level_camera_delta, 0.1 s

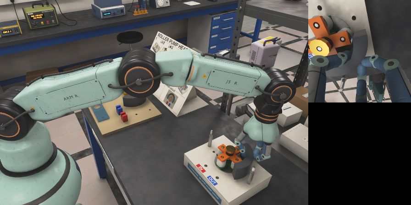R 298 573 514, -2 100 -1, 96 2 -27, 14, tips 0 -24 146, 6 9 142, -5 9 142. Base. Camera 691, -2 58 82, 100 3 0

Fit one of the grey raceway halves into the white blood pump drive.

R500500500500500500503t500497500i503501500m497501500 B500500500
